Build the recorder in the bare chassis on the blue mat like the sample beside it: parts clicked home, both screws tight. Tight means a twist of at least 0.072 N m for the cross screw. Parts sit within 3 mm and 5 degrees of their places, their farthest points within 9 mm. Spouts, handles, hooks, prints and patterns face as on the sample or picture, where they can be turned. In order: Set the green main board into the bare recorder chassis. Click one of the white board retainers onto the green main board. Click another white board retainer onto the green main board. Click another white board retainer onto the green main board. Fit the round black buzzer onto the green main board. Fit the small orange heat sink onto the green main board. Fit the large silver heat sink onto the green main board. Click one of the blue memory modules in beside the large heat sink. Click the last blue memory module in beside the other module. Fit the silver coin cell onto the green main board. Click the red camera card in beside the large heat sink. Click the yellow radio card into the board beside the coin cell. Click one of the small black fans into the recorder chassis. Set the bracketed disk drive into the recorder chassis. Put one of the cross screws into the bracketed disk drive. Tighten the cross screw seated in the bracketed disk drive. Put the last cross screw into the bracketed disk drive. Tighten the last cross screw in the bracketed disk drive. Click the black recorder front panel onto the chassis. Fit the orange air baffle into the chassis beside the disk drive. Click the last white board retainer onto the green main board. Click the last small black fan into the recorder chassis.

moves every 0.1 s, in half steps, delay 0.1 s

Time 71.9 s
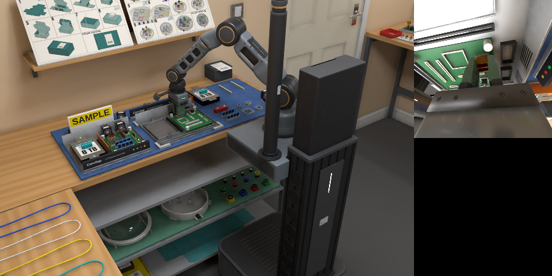C531 R458726677501600500444500583021e516621650

R500520500
R500526500
R500530500
R500530500501500497500
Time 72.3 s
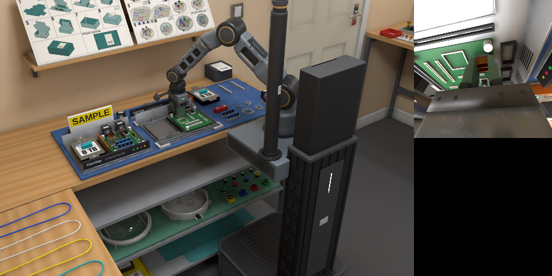C531 R458726677500600500444500583021e516621650

hold
hold
R500518500
R500508500
R500502500
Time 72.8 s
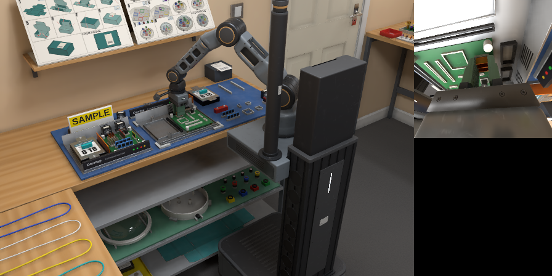C531 R458726677500600500444500583021e516621650

R500498500
hold
hold
R501498502500500500515
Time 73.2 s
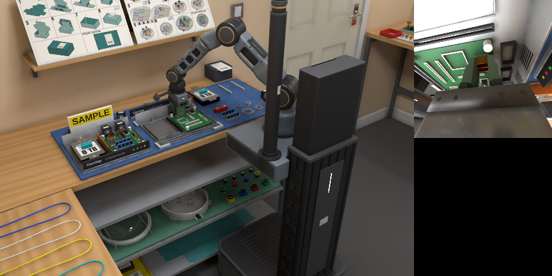C531 R458726677501600500444500583021e516621650

hold
R500498500
hold
hold
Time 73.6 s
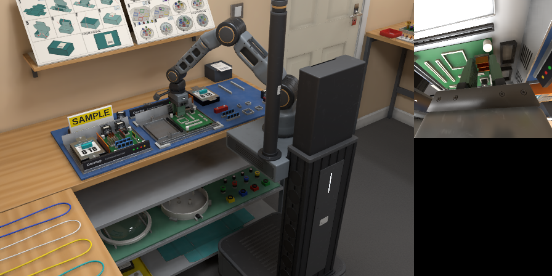C531 R458726677501600500444500583035e516621650

hold
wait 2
R498482504502500499507
R489466509502496499500
R475464520502474496500
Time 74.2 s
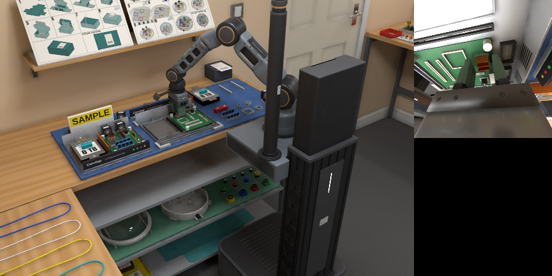C531 R457723678501600501444500583036e517620649

R459472532505452492500
R446484542509442492500
R441490545510440494500
R439494546510440494500
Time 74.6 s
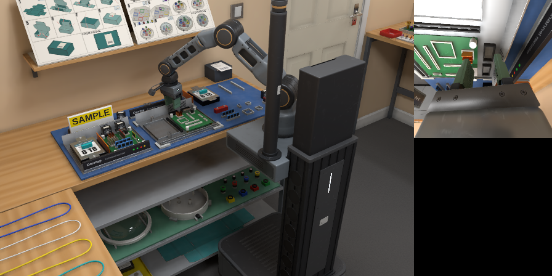C531 R448718685505600507418500558043e511627652

R439498549511440495500
R439502549512440497500
R438502548512440497500
R436504549512440500500
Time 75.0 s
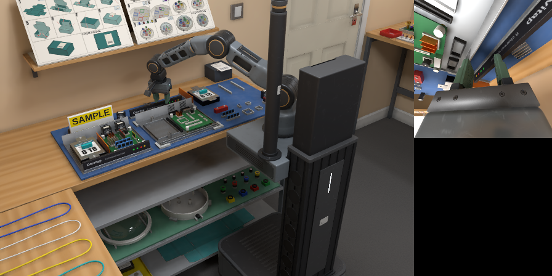C531 R434718696503599516401500515043e504640655

R436506549513440502500
R441506545511444503500
R444506539511450503500
R459506530508464502500
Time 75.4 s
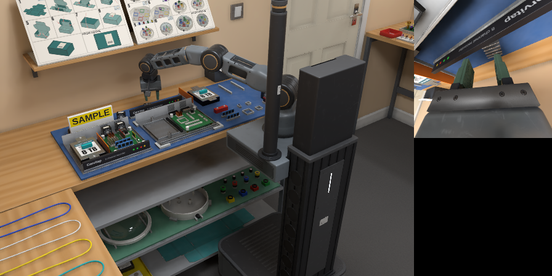C531 R420719705494597523404501472043e499658659

R475504517505478501500
R491500508502490503500
R497500502
hold
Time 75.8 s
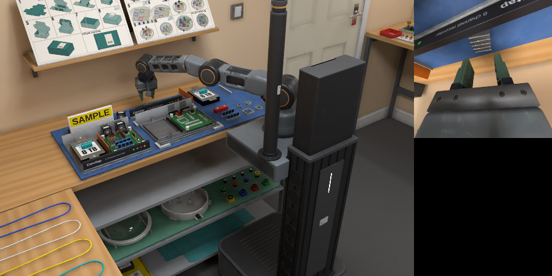C531 R416720709489596525409500458043e498665660

hold
hold
hold
hold
R504508491
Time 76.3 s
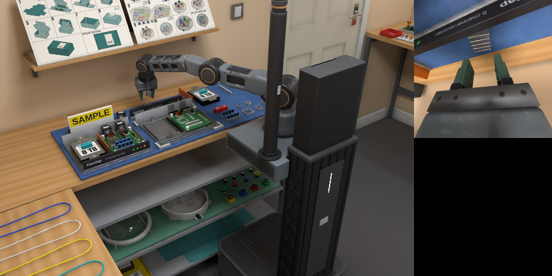C531 R416720709489596525409500458043e498666660

R509516480
R509520480
R504526488
R501528495
